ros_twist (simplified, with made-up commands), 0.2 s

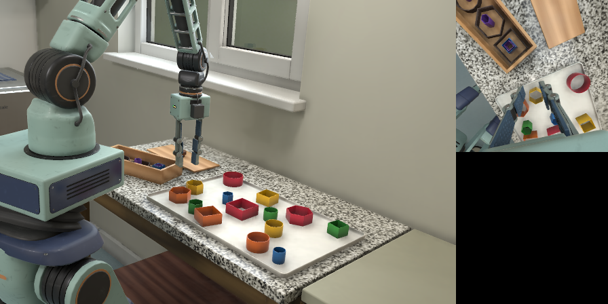R 465 -34 91, 0 1 -100, 88 -48 -1, 38. Base. Camera -702 -750 557, 85 43 -31, 47 -88 6

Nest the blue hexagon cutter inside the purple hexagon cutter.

twist: {linear: {x: -0.044, y: -0.188, z: -0.003}, angular: {x: 0.00, y: -0.01, z: -0.65}}
gripper: {position: 0.038}
cmd_vel: {linear: {x: 0.000, y: 0.000}, angular: {z: 0.00}}
